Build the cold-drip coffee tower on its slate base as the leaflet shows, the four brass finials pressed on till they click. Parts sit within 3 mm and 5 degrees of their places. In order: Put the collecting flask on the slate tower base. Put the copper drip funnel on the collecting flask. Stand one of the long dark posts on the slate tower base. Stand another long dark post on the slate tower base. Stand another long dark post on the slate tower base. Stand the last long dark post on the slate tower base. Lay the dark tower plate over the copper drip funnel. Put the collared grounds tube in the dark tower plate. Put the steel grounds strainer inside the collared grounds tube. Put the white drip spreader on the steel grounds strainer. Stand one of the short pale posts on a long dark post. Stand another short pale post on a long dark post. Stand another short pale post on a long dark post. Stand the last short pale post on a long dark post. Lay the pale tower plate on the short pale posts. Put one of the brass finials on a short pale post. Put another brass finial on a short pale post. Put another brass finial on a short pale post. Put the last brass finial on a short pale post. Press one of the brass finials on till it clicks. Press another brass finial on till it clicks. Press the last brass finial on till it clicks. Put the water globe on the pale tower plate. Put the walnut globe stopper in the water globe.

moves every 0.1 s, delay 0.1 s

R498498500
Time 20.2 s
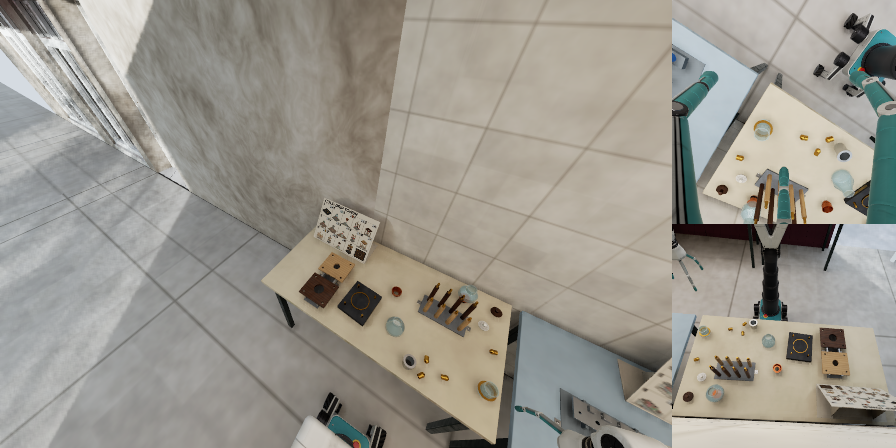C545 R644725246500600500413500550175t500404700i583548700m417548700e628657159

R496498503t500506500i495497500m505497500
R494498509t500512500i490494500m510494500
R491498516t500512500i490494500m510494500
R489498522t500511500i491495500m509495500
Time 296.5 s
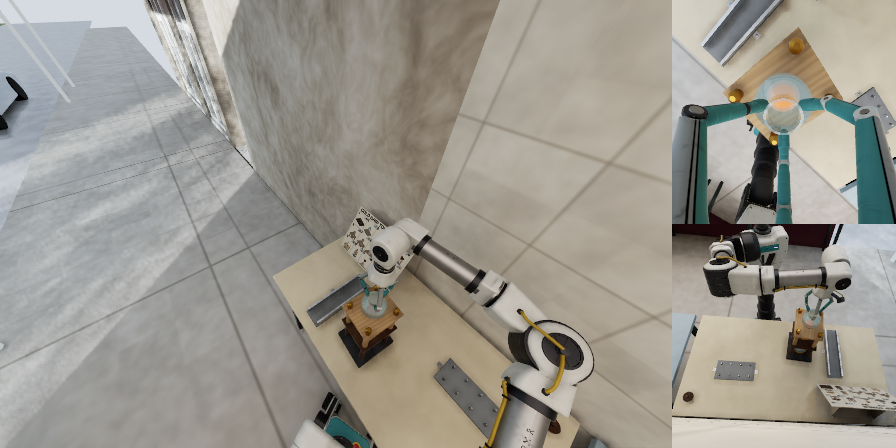C545 R536684339501600500582500443046t500470699i526514699m476514698e603619282

Rt500501500i499499500m501499500
Rt500499500i501500500m499500500
Rt500498500i501500500m499500500
R499499500t500498500i501501500m499501500
R499496500t500498500i502501500m498501500
R498485500t500494500i506504500m493504500
R500474499
R511467496t500496501m495503501
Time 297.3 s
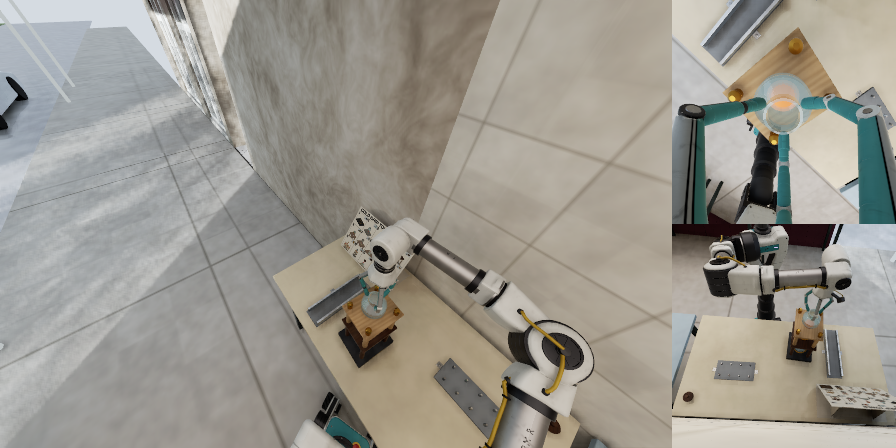C545 R536681339501600500582499443056t500465699i530517699m471517698e602617281

R525470492
R542487489
R553506486
R559520485
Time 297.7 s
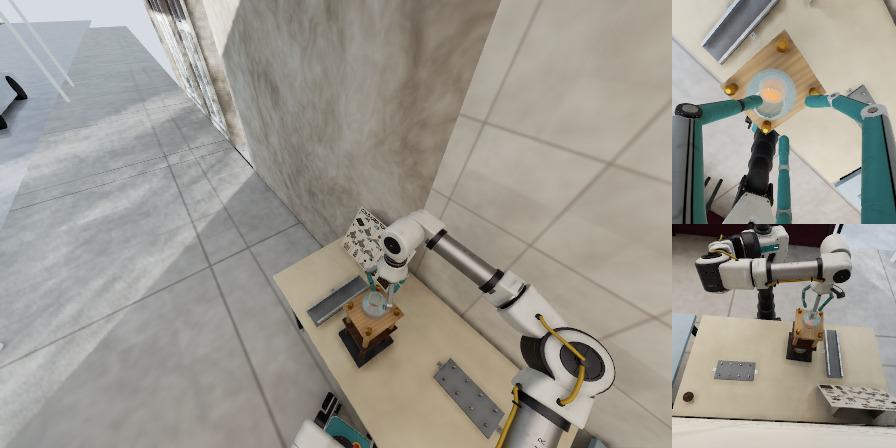C545 R547674336501600500582500443062t500462700i532518699m468519699e611617274

R560526485e541519466
R559528484
R559528484
R559529484
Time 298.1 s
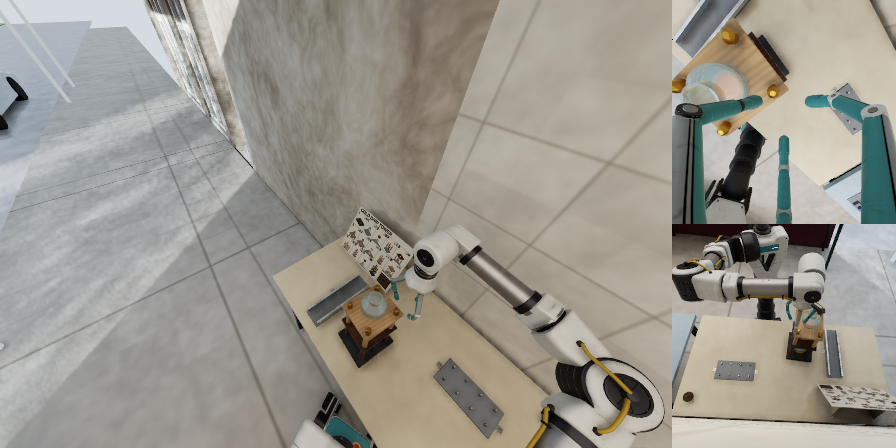C545 R567683332501600501582500443062t500462700i532518699m468519699e625623262

R559529485
R558528484
R558528483
R558528482e523521460
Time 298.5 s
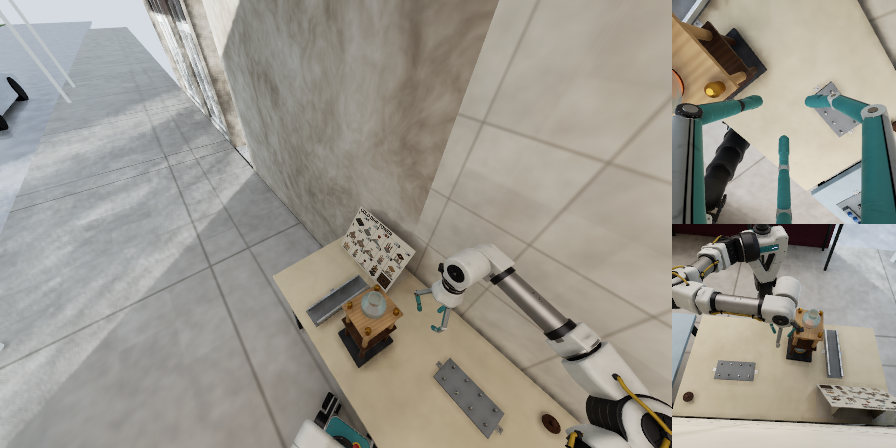C545 R588693327501600500582500443062t500462700i532518699m468519699e634632249

R558528481
R557528479
R557529478
R556529477
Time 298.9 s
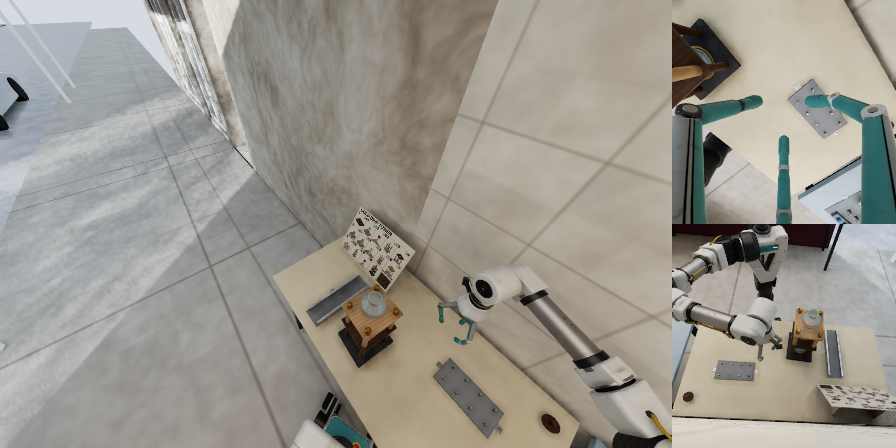C545 R609704320500600500582500443062t500462700i532518699m468519699e641639236

R556529476
R556528474e509518461
R555528472e507517463
R554528471e505514465
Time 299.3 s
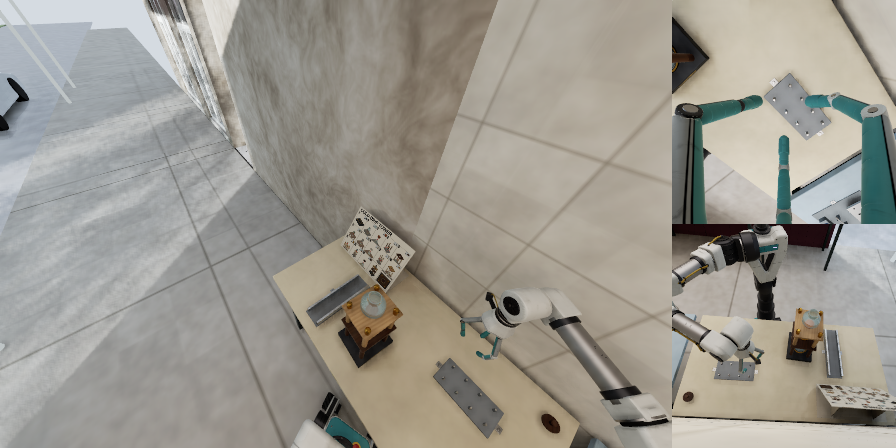C545 R629715312500600500582500443062t500462700i532518699m468519699e644645223

R553528471
R553528469
R553528468
R552528467
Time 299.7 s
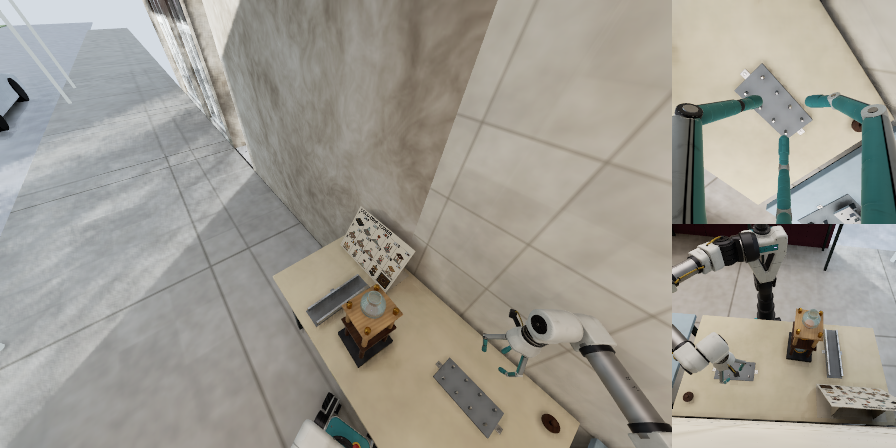C545 R648725302500600500582500443062t500462700i532518699m468519699e645650212

R551528466
R550528465
R550528464
R550528463
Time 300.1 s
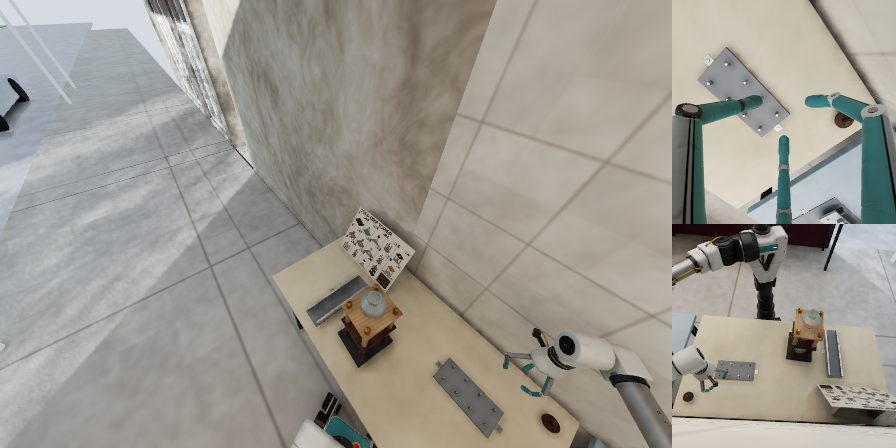C545 R666735291500600500582500443062t500462700i532518699m468519699e645655203

R550528463e499508486
R549528463
R549528464
R548530464
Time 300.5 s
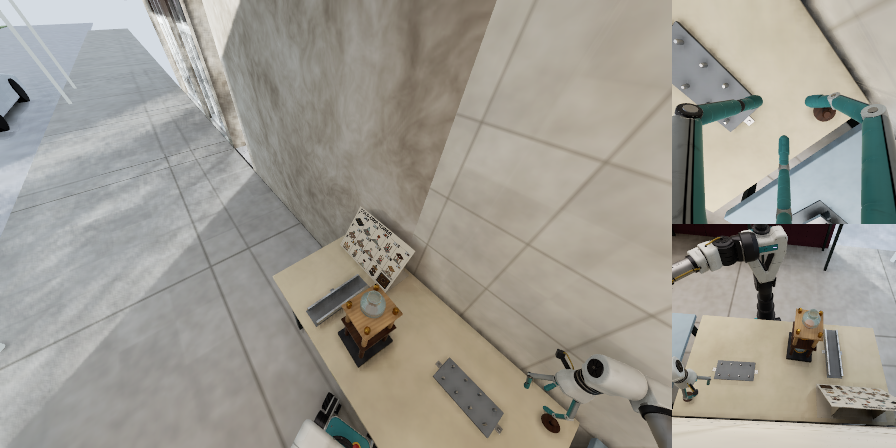C545 R684746279500600500582500443062t500462700i532518699m468519699e644658199

R547532465
R542538470
R534542475
R521543484
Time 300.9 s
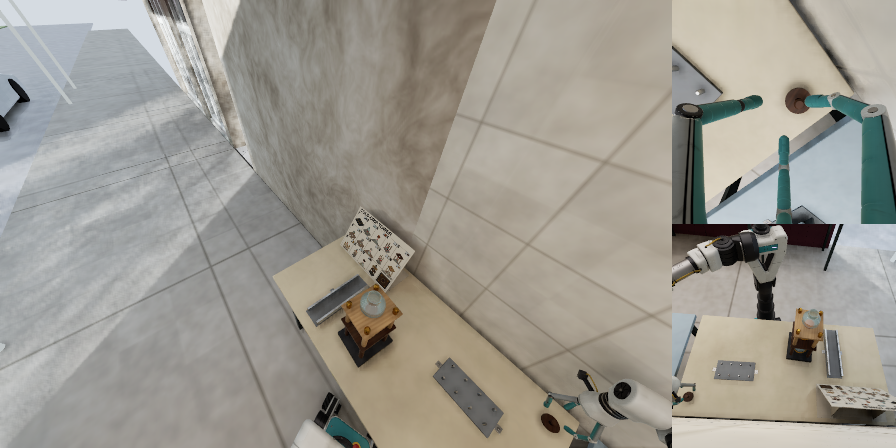C545 R700759268500600500582500443062t500462700i532518699m468519699e644663201

R509537492500500499500
R501523497
hold
hold
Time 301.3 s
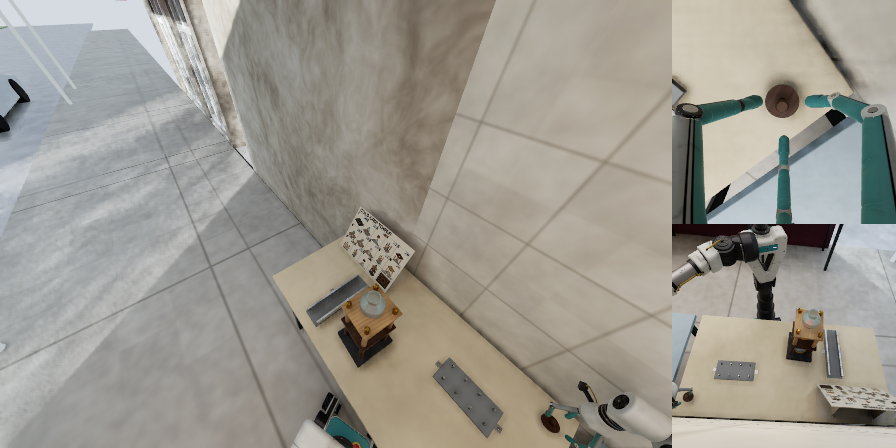C545 R704771264500600500582500443062t500462700i532519699m468519699e644667204

hold
R497505501500500500500t500503500i498499501m502499500
R496512502t500509500i493496501m507496500
R496515501500500501500t500512500i490494500m510494500
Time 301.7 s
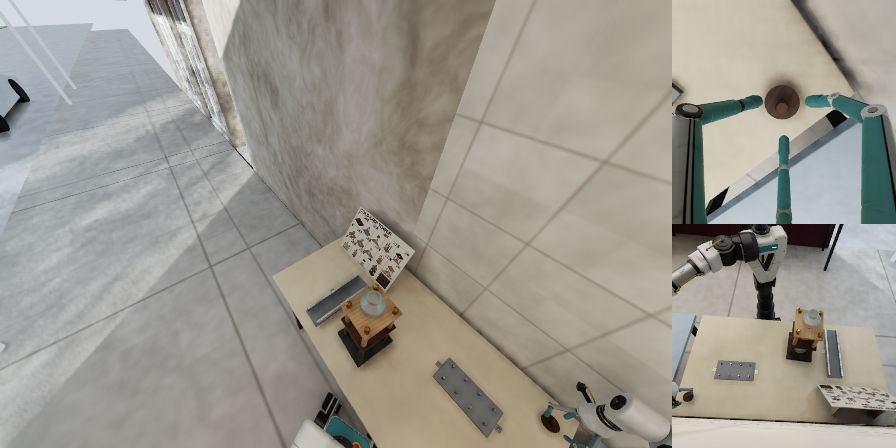C545 R704773265501600500582499443059t500464700i531518699m469518699e644668205

R497513500t500511500i490494500m510494500
R498510499t500504499i494497499m505497499
R498508500t500502500i499499500m501500500
R498504500t500502500i498499500m502499500
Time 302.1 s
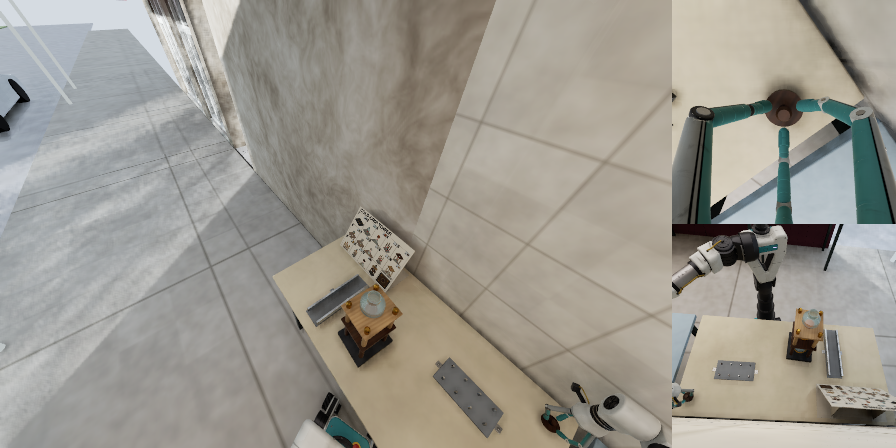C545 R704778265500600500582500443035t500476699i520512699m479512699e644670206

R498501500t500507498i493496498m507496498
Rt500501500i499500500m501500500
Rm499500501
hold
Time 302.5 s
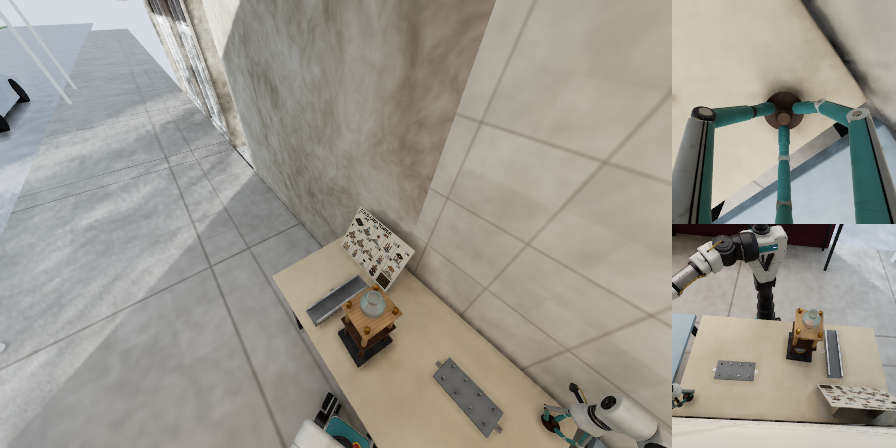C545 R704779265500600500582500443028t500479699i517510699m482511698e644671207

Rt500502500i498499500m501499500
Rt500508500i493496500m507496500
Rt500501500i499499500m502499500
Rt500505498i494496498m507496498
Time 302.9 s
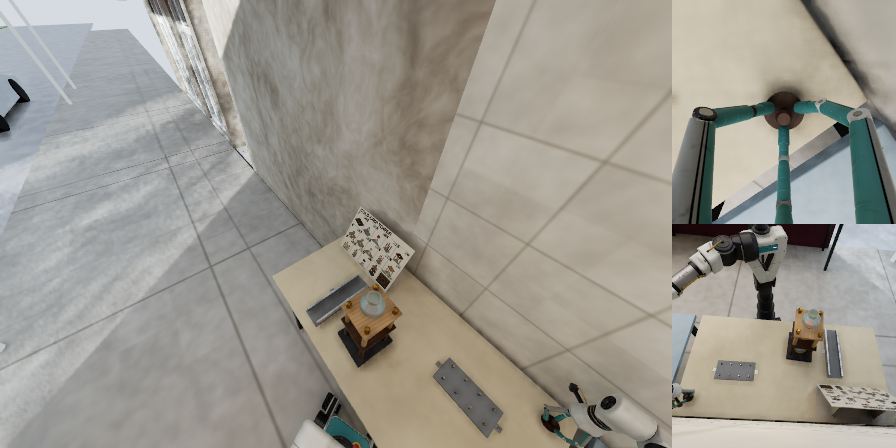C545 R704779265500600500582500443022t500483699i515509699m484509699e644671207

Rt500502500i499499500m502499500
Ri497498501m503498501
Rt500499500i500500501m501500500
Rt500503498i494497497m506497497
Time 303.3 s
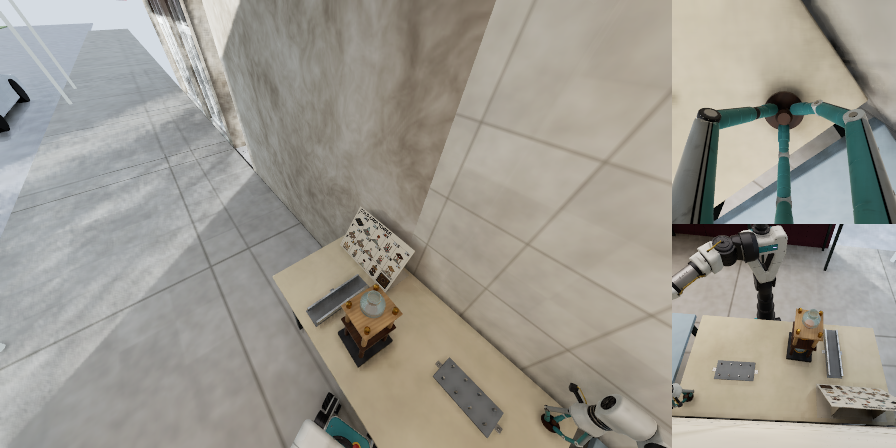C545 R704779265500600500582500443018t500485699i514508700m486508700e644671207

Rt500508497i488493495m512493495
Rt500510497i487493495m513492495
R498495499
R497484500m512493495
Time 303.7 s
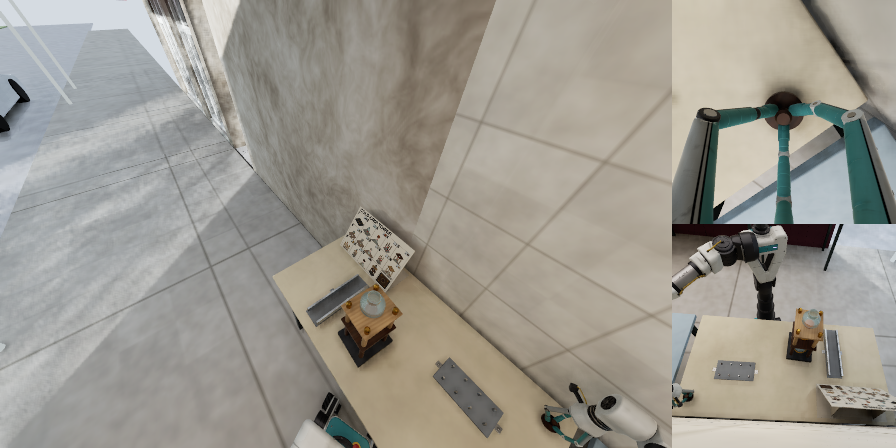C545 R704779265500600500582500443015t500486698i512507698m488506698e644670207

R494471501
R480461508
R465456515e500480484
R452456520e499479483
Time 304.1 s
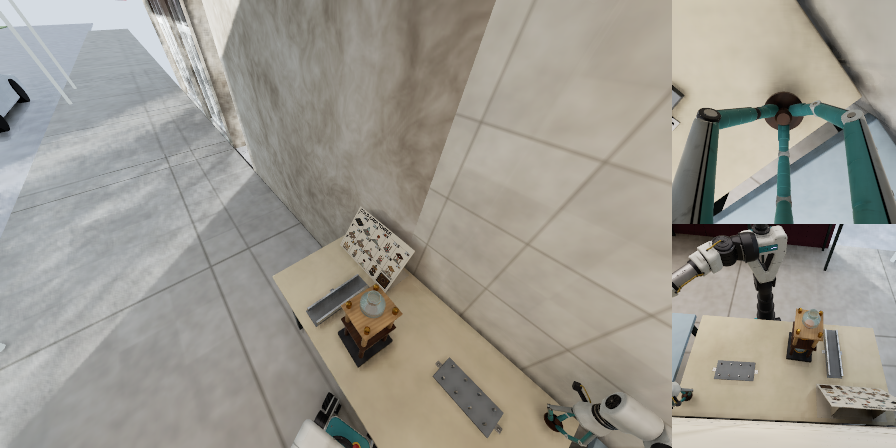C545 R700770266500600500582500443015t500486698i512507698m488506698e644665201

R446458522e499484486
R444461523e499489490
R444462524
R444462525
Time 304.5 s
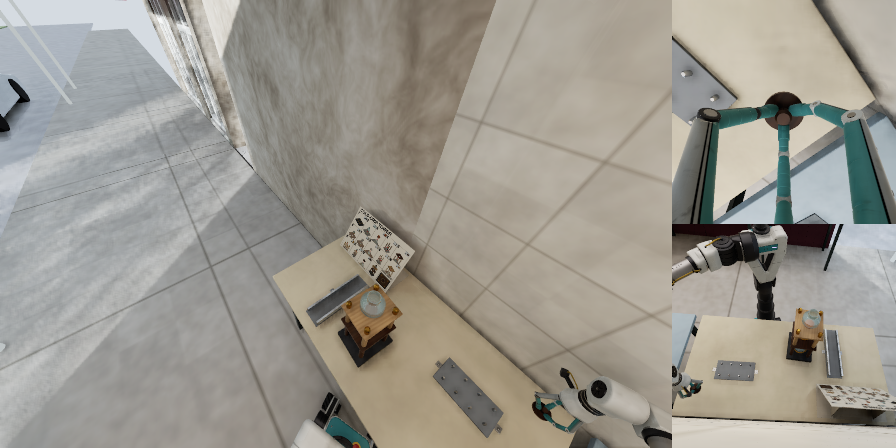C545 R683757274501600500582500443015t500486698i512507698m488506698e643660196

R443462524
R443462524
R444462524
R444462524
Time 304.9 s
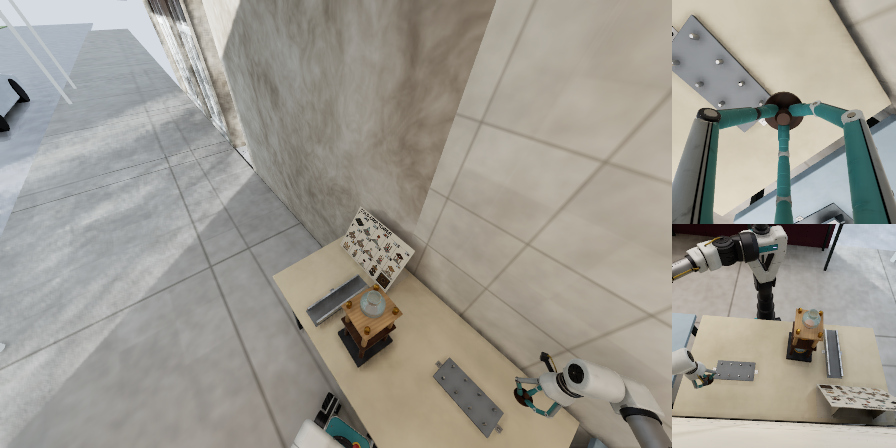C545 R664744283501600500582500443015t500486698i512507698m488506698e644657197

R444462524
R444462524
R444462525
R443462524e501483526
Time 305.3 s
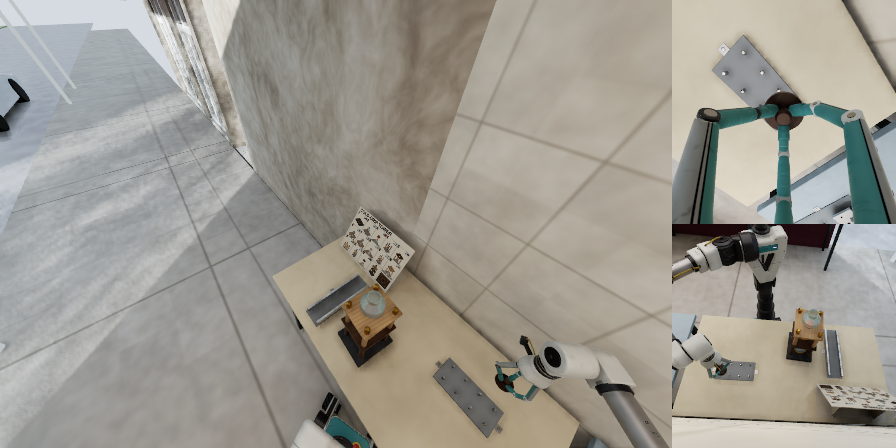C545 R645731291500600500582500443015t500486698i512507698m488506698e645654203

R443463524
R444462524
R444463524
R444463524
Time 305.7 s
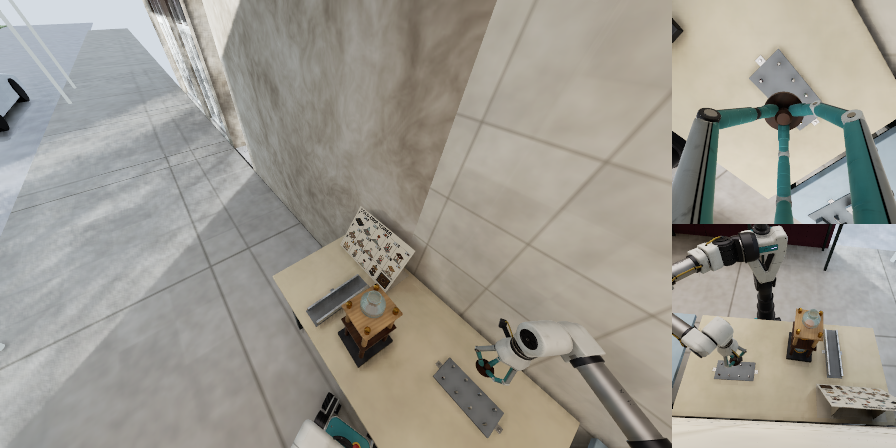C545 R626719299500600500582500443015t500486698i512507698m488506698e645647215

R444462524e495481538
R444462524e492477540
R443462524
R443463524
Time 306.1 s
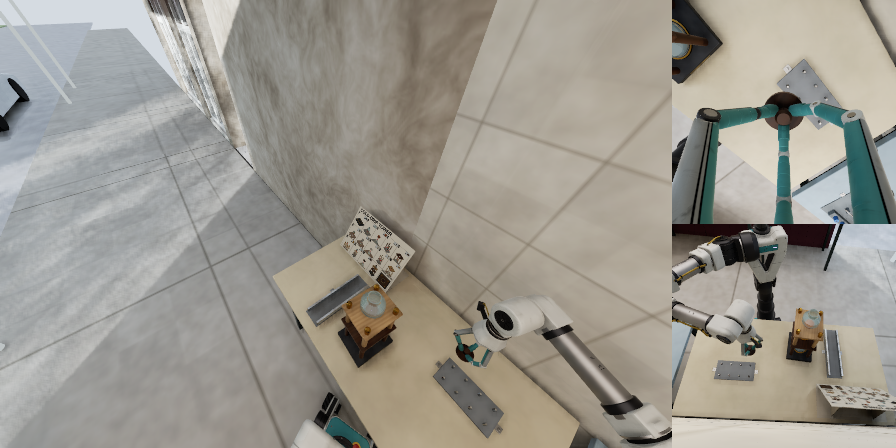C545 R607706308500600500582500443015t500486698i512507698m488506698e642639229

R444463524
R444463524
R444462524
R444462524e475475542
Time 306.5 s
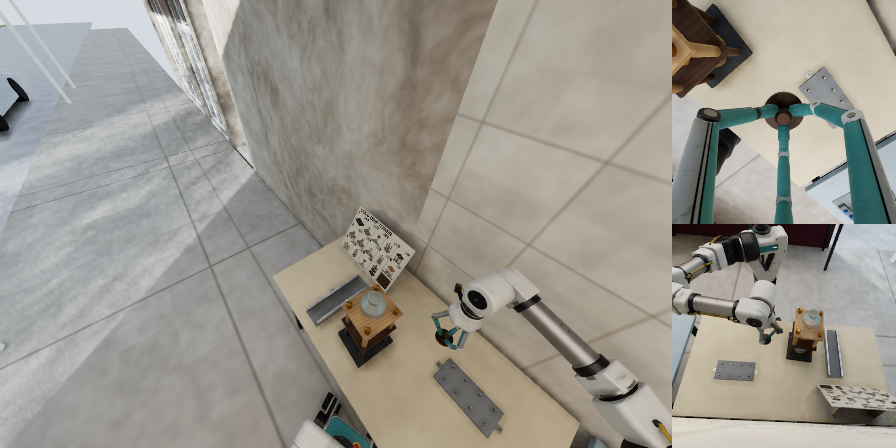C545 R588694316500600500582500443015t500486698i512507698m488506698e636631245

R444462524e472474541
R444463523e469475540
R443463523e467476538
R443463524
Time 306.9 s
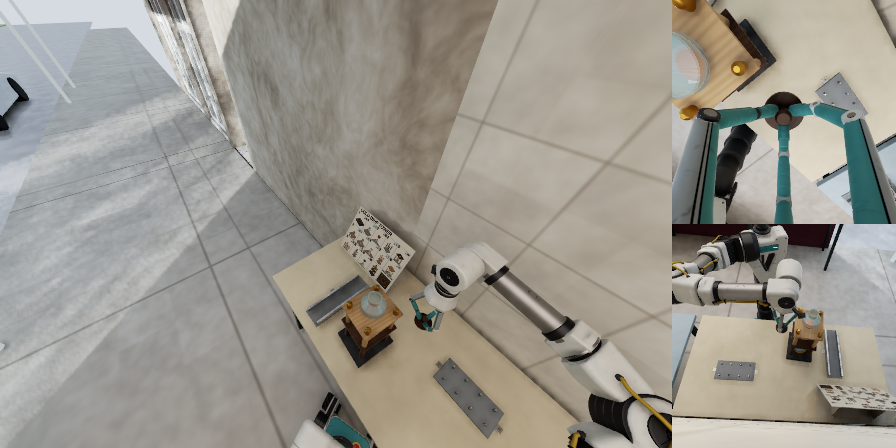C545 R569681324500600500582500443015t500486698i512507698m488506698e625621260

R444463524
R443464524t500509497i490494496
R443468524
R446480523
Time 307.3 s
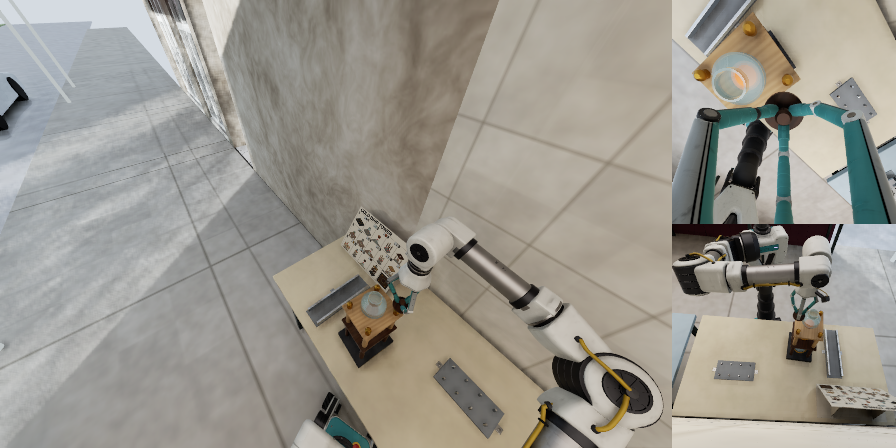C545 R550669332500600499582500443015t500486698i512507698m488506698e609613273

R452496520
R468513513
R484523506
R495520501
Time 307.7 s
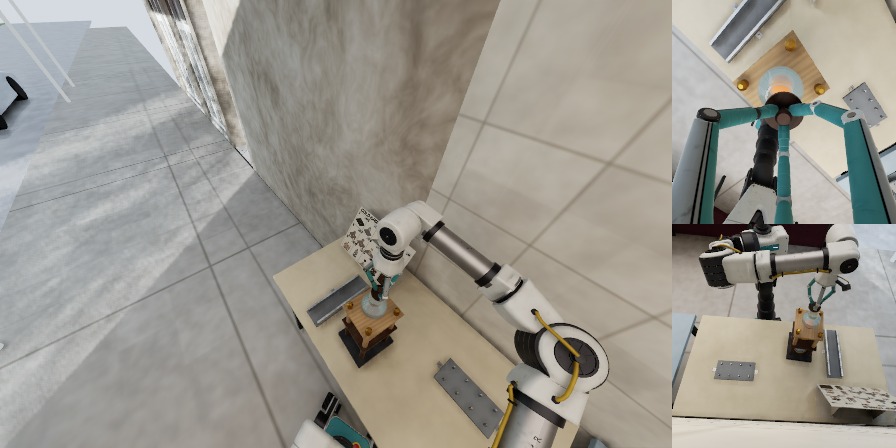C545 R536669338500600499582500443015t500486698i512507698m488507698e601613280

hold
R499502499
hold
hold
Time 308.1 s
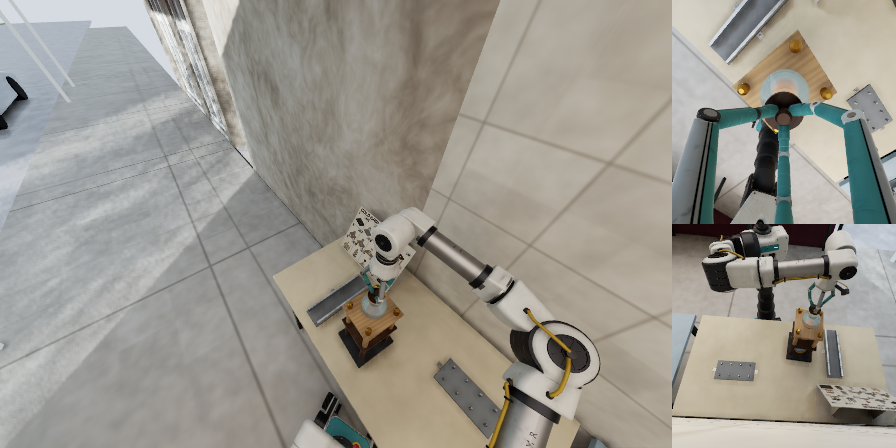C545 R536673338500600500582500443015t500486698i512507698m488507698e602615281

hold
hold
R498499499e500498499
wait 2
R498499500
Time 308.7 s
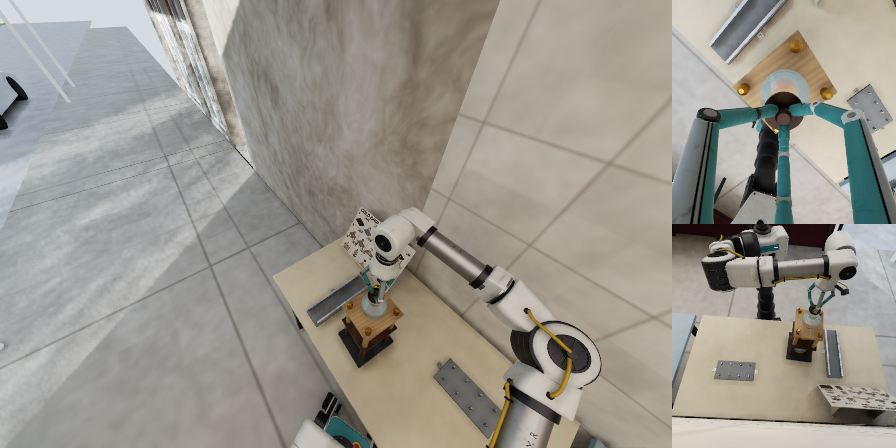C545 R536673338500600500582500443015t500486698i512507698m488507698e602614280

hold
hold
R499499500
R500500501
R501502502501500500500
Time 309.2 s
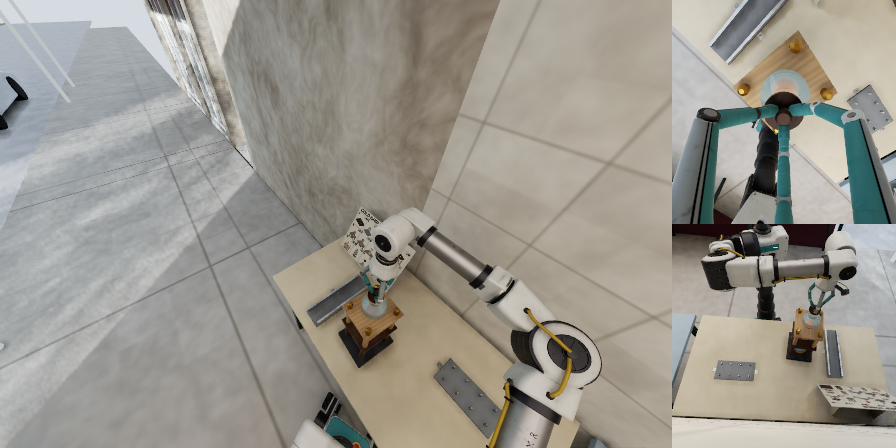C545 R536673339500600500582500443015t500486698i512507698m488507698e602614280

R500504501
R499505500
R499505499
R498506500
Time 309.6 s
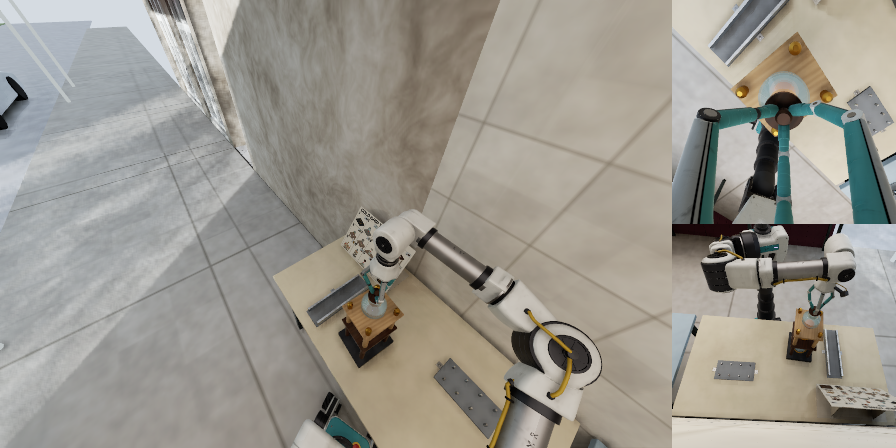C545 R536675339500600501582501443015t500486698i512507698m488507698e602615280

R499506500
R498506500
R498506499
R498505499
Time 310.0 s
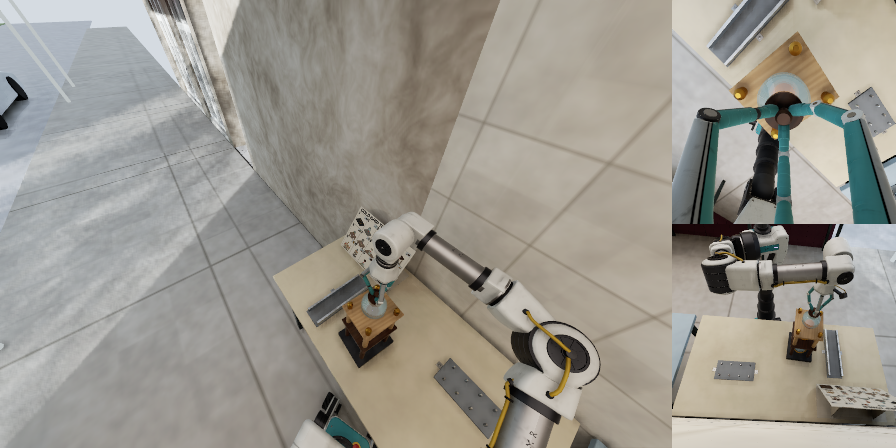C545 R536678339500600501582501443014t500486698i512507698m489507698e603616281

R499504499
Rt500509497i489495497
R498498500
hold
R498499500
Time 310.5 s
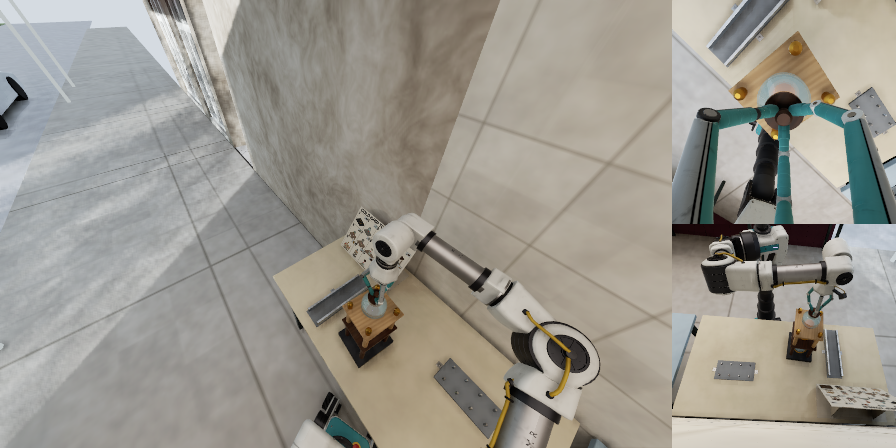C545 R536678339500600501582501443014t500486698i512507698m489507698e603616281

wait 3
Rt500505498i494497498m506496498
R499500499t500501500i499500500m501500500
Rt500499500i501500500m499500500
Rt500498500i502501500m499501500
R499499500t500498500m498501500
R498496500t500498500i503502500m498502500
R498486500t500492501i510506501m491506501
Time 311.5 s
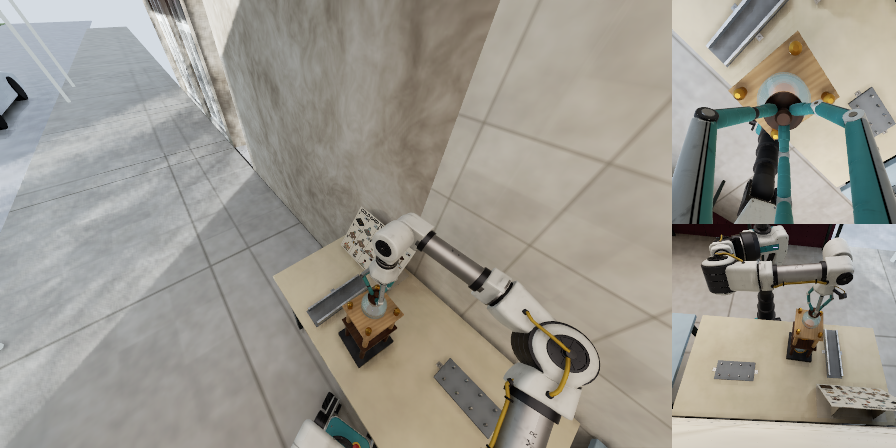C545 R536678339500600501582501443019t500483698i513507698m487508698e603616281

R499475498t500485501i514509501m486508501
R508468491t500481501i516510501m483509501
R518468482t500481501i516509501m483509501
R533477470t500482500i515509500m484509500
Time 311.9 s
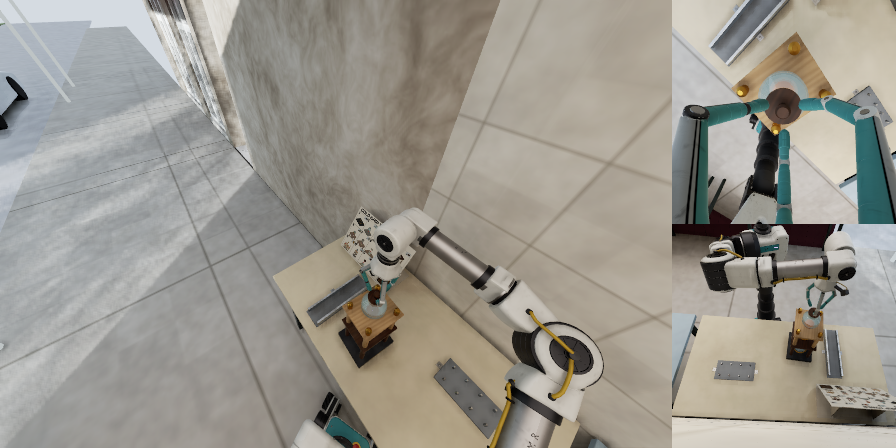C545 R538670338500600501582501443056t500465699i530517699m471517699e605613277

R542489462t500483500i515509500m484509500
R548499457t500483500i515509500m485509500
R549503455i511506500m489506500e545511453
R549504455e542512451
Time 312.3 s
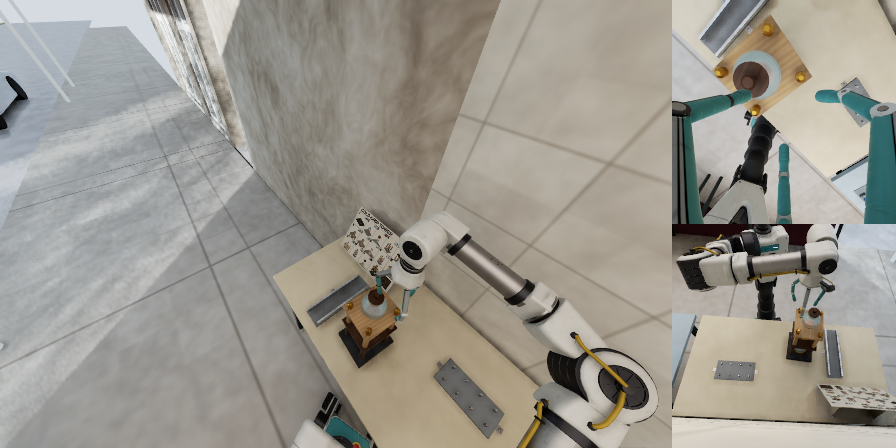C545 R553667325499600502582501443102t500442700i549529700m451528700e619615263

R546504457e538514451
R539503464m499501500e531514457
R530503472e523512465
R517501484
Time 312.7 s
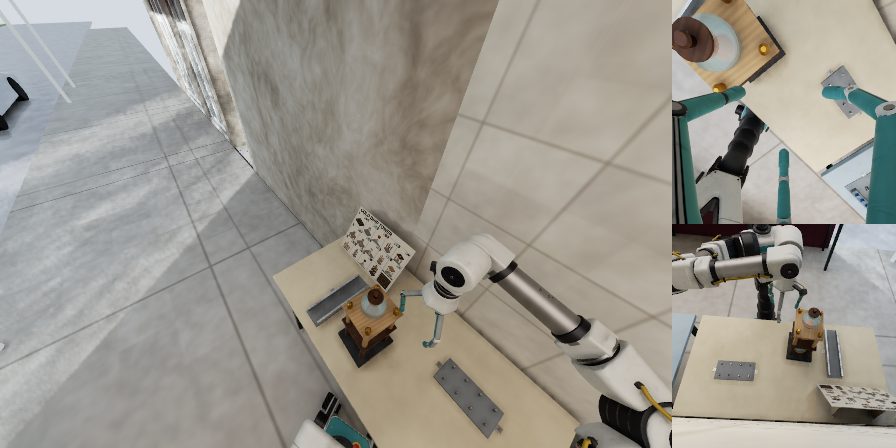C545 R568669312499600502582502443109t500439700i552530700m447530700e630619249

R506500492
hold
hold
hold
